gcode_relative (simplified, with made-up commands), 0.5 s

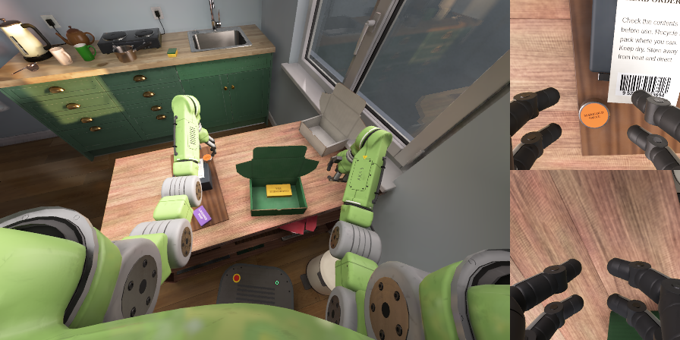R 549 -299 898, 18 7 -98, -98 1 -18, 22, tips 19 -19 147, 18 19 147, -18 19 147, -18 -19 147. L 610 300 897, 0 0 -100, -36 93 0, 63, tips 18 39 146, 18 -39 146, -18 -39 147, -18 39 147. Base. Camera 106 7 1521, 57 5 -82, 9 -100 0

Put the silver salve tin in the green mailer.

T1 G91 G1 X-0.3 Y0.3 Z0.3 A0.0 B0.0 C0.0 S21.7
T2 G91 G1 X42.1 Y17.2 Z-8.0 A-0.2 B0.4 C0.9 S62.6
